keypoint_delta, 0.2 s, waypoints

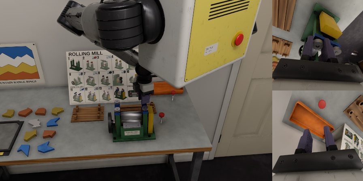R 199 642 1122, 0 100 -1, -61 0 -80, 31. L 32 648 860, 0 100 0, 39 -1 -92, 23. Base. Camera 830, 0 57 82, 100 1 0

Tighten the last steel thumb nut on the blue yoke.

R500500500 L501501500506500487494500515 B500500500
